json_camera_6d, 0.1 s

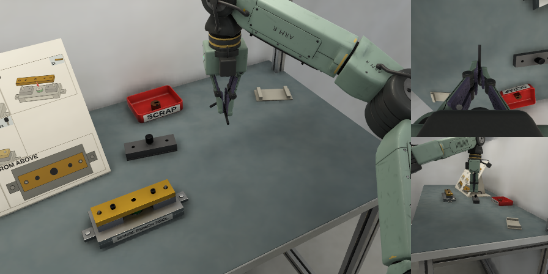R 42 -72 823, 3 77 64, -99 9 -7, 5. Base. Camera 587, -2 -77 -64
{"arm": {"position": [0.042, -0.072, 0.823], "rotation": [0.111, 0.637, -0.763, -0.993, 0.093, -0.067], "gripper": 0.005}, "base": [0.000, 0.000, 0.000]}

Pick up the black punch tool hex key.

{"arm": {"position": [0.026, -0.058, 0.808], "rotation": [0.454, 0.562, -0.691, -0.891, 0.313, -0.330], "gripper": 0.000}, "base": [0.000, 0.000, 0.000]}
